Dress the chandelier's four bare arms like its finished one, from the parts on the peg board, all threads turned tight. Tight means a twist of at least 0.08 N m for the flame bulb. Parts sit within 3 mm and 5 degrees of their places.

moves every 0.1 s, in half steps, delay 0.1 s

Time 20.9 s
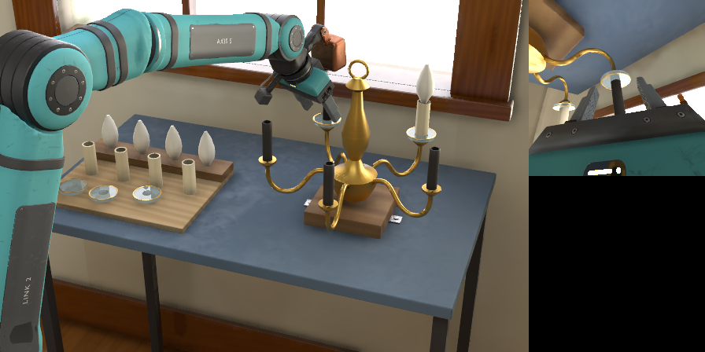C530 R526698652540584537432500573068

R368462461500482500500
R357480464500480500500
R354496461500480500500
R353508462500478500500
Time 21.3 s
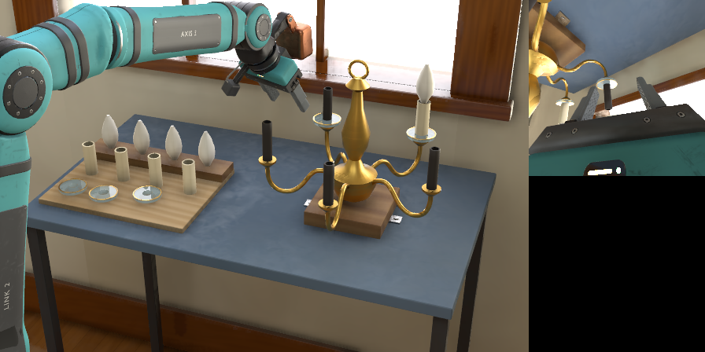C530 R507689645536584541425500567068

R355518458500478500500
R357524455500478500500
R360530453498478501500
R361536449498476501500
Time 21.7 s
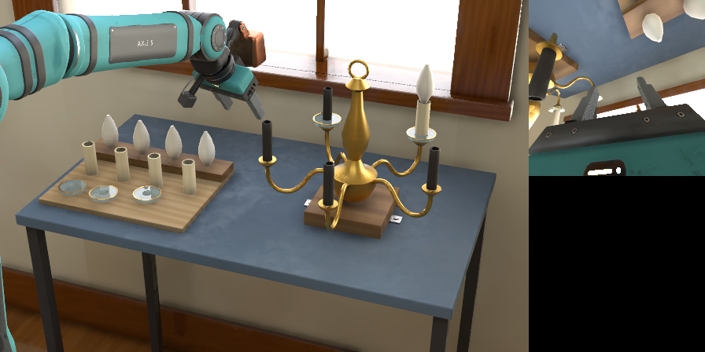C530 R485692639532583545418500558068

R364540446499476503500
R367546444501476502500
R371548440501478502500
R376554437500478500500
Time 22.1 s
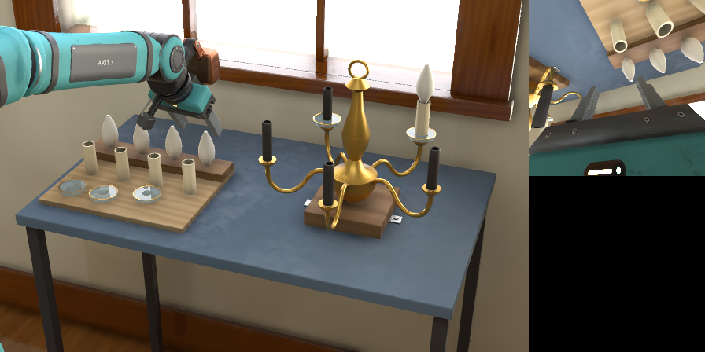C530 R463698631526584548412500547068

R381560434500480500500
R389564435498482501500
R407564446499486503500
R431560461499488503500
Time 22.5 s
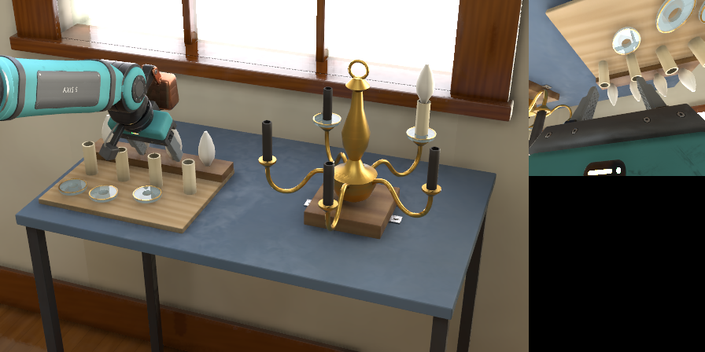C530 R445707622521583551407501537068

R461552482
R482542498
hold
R499512504
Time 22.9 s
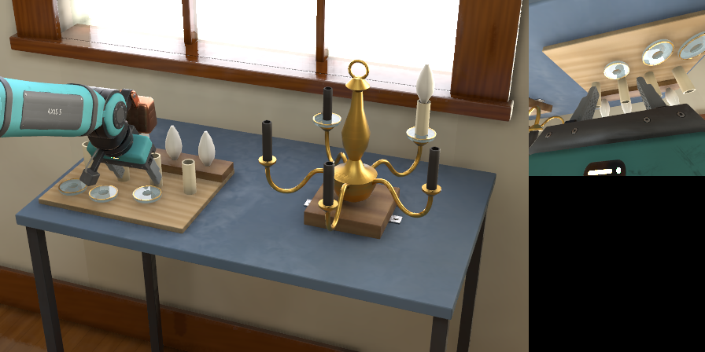C530 R436715617518584552405500532068

hold
hold
R499498498
hold
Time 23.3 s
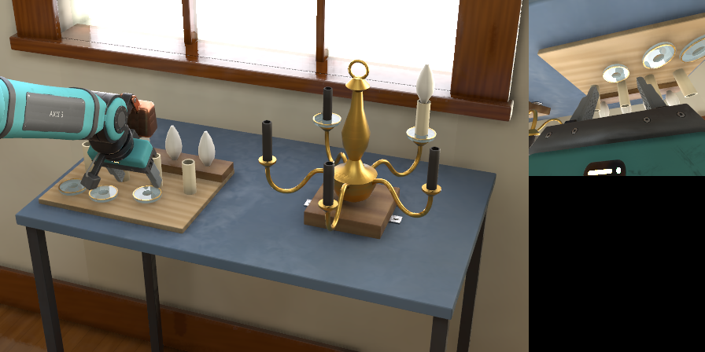C530 R436718618517584552405500532068

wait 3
R502498499
hold
hold
R499498498
hold
hold
R503514508
R506530517
